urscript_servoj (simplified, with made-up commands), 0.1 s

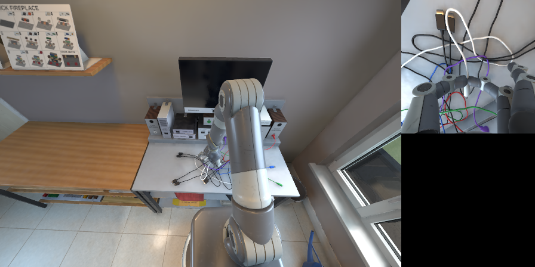R joints -7 39 1 122 -11 15 -29, 519 55 76, 9 -1 -100, 77 64 7, 0, tips 0 -13 158, 30 95 176, 0 8 161, -30 98 174. Torso joints 812. Base. Camera 19 154 920, 68 -3 -74, -4 -100 0
servoj([-0.1177, 0.6840, 0.0137, 2.1365, -0.1966, 0.2675, -0.5081])
rq_move(255)
set_thumb([0.000, -0.013, 0.158])
set_index([0.030, 0.095, 0.176])
set_middle([0.000, 0.008, 0.161])
set_ring([-0.030, 0.098, 0.174])
set_torso([0.812])
set_base([0.000, 0.000, 0.0000])

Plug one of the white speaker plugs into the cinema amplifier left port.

servoj([-0.0434, 0.7391, 0.1101, 1.9648, -0.3460, 0.4283, -0.7580])
rq_move(254)
set_thumb([0.000, -0.001, 0.150])
set_middle([0.000, -0.013, 0.146])
set_ring([-0.030, 0.095, 0.176])
set_base([0.000, 0.000, -0.0001])
